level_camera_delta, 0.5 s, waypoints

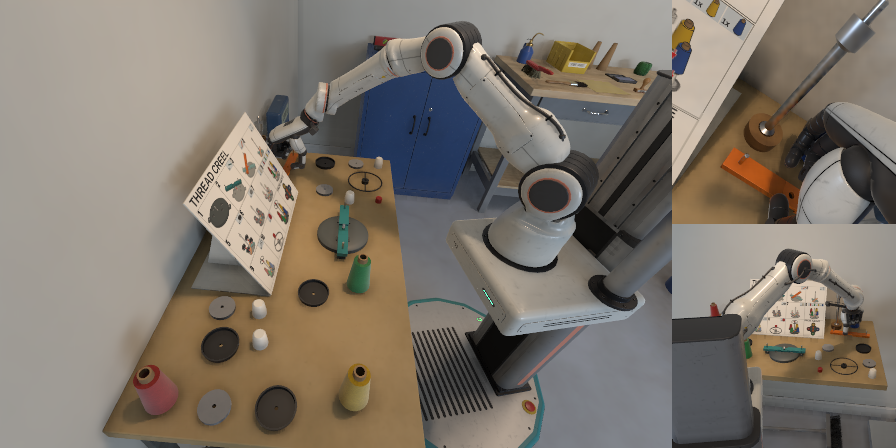R -132 644 1007, 0 100 0, -99 0 17, 22, tips 24 36 155, 24 97 156, 9 61 105, -14 57 94, -30 55 85. Base. Camera 666, 5 66 75, 100 -8 0

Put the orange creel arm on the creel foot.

R500525499500500500501t500499500i499500500m500500500r500500499l500500500 B500500500
